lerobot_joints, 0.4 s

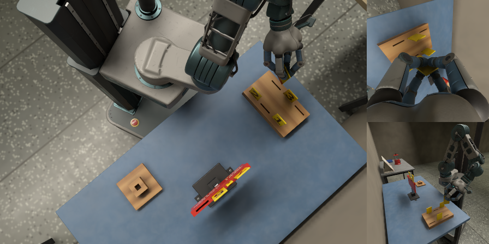R joints -7 -79 12 139 51 45 139, 434 146 189, 52 -45 -73, -6 -87 49, 4, tips 0 -12 154, 11 0 155, 0 12 155, -12 0 155. Torso joints 588. Base. Camera 283 -247 1090, -7 12 -99, 90 44 -1
{"j1.pos": -7.4, "j2.pos": -79.1, "j3.pos": 11.9, "j4.pos": 139.4, "j5.pos": 51.4, "j6.pos": 45.3, "j7.pos": 138.8, "grip.pos": 3, "thumb_x.pos": 0.0, "thumb_y.pos": -11.6, "thumb_z.pos": 154.4, "index_x.pos": 11.3, "index_y.pos": 0.0, "index_z.pos": 155.2, "middle_x.pos": 0.0, "middle_y.pos": 11.5, "middle_z.pos": 154.9, "ring_x.pos": -11.5, "ring_y.pos": 0.0, "ring_z.pos": 154.7, "t1.pos": 587.9, "forward.pos": 0.0, "left.pos": 0.0, "turn_left.pos": 0.0}

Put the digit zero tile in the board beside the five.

{"j1.pos": -2.2, "j2.pos": -76.4, "j3.pos": -0.1, "j4.pos": 141.8, "j5.pos": 61.0, "j6.pos": 56.5, "j7.pos": 131.7, "grip.pos": 0, "thumb_x.pos": 0.0, "thumb_y.pos": 9.3, "thumb_z.pos": 140.6, "index_x.pos": -23.0, "index_y.pos": 0.0, "index_z.pos": 127.5, "middle_x.pos": 0.0, "middle_y.pos": -22.3, "middle_z.pos": 128.9, "ring_x.pos": 21.7, "ring_y.pos": 0.0, "ring_z.pos": 129.0, "t1.pos": 587.9, "forward.pos": -0.1, "left.pos": 0.0, "turn_left.pos": 0.0}
